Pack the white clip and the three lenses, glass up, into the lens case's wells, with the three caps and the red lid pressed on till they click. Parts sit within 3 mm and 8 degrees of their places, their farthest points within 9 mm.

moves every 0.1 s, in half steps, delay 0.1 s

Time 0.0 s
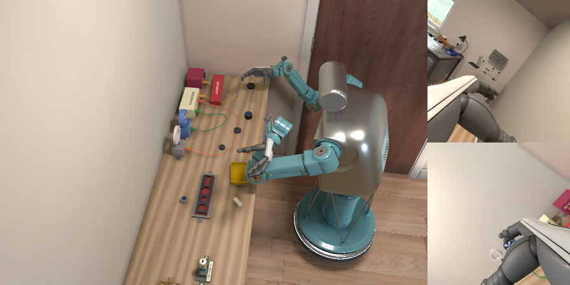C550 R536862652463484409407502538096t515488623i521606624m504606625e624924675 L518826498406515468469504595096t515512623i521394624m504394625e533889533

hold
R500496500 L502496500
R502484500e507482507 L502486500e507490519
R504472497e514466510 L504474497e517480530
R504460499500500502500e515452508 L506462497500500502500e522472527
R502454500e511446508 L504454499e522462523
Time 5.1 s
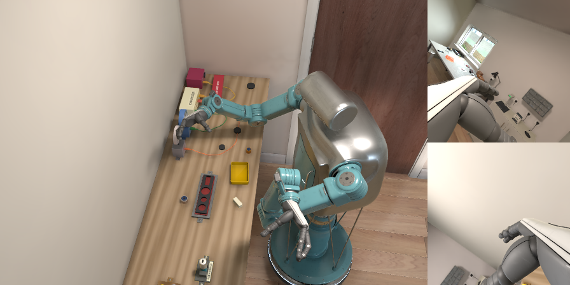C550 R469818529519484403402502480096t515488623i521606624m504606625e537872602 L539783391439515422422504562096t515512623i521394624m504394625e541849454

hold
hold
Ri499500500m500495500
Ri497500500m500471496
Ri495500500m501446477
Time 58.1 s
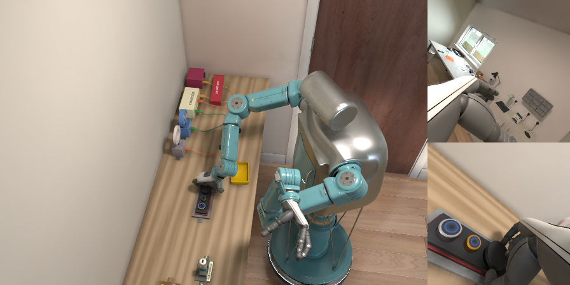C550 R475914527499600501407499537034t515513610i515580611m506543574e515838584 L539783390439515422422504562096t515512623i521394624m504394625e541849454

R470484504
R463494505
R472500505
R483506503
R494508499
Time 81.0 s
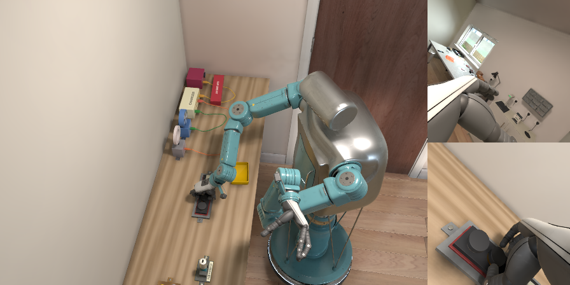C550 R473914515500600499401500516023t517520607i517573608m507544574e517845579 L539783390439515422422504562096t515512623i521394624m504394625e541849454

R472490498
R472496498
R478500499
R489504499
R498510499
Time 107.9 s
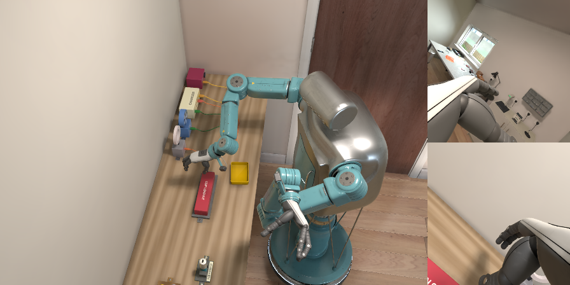C550 R467879535476597500404476513065t516507624i521587625m504587625e515819603 L539783390439515422422504562096t515512623i521394624m504394625e541849454

R522484605498498505500e540490609
R522504607499500506500e546498600
R521516598497500507500
R517528574498498505500
R510534546497498503500
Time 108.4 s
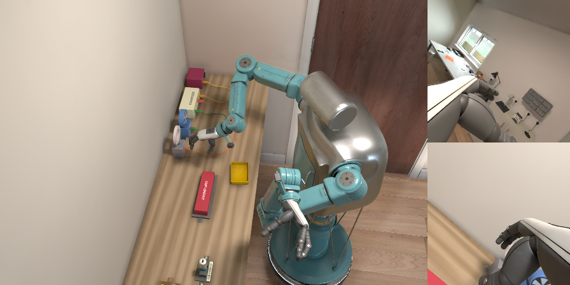C550 R472880561469595496405470513065t516507624i521587625m504587625e527820628 L539783391439515422422504562096t515512623i521394624m504394625e541849454

R503524521
R501510507499500502500
hold
hold
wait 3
R498500499
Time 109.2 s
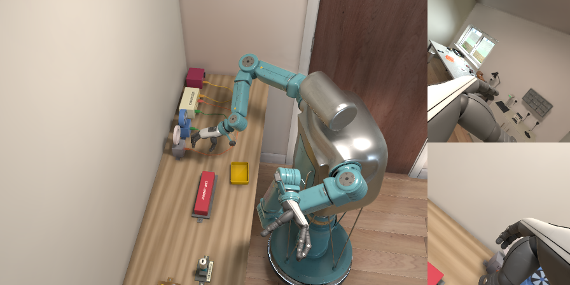C550 R472883564468595495406469513065t516507624i521587625m504587625e529822631 L539783390439515422422504562096t515512623i521394624m504394625e541849454

hold
R498500499
hold
hold
hold
hold
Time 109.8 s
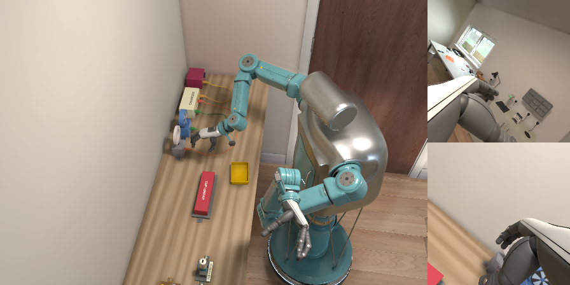C550 R472883564468595495406469513065t516507624i521587625m504587625e529822630 L539783390439515422422504562096t515512623i521394624m504394625e541849454

hold
hold
hold
hold
hold
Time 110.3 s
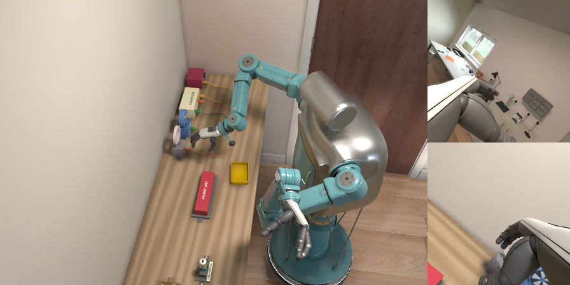C550 R472883564468595495406469513065t516507624i521587625m504587625e529822630 L539783390439515422422504562096t515512623i521394624m504394625e541849454

done
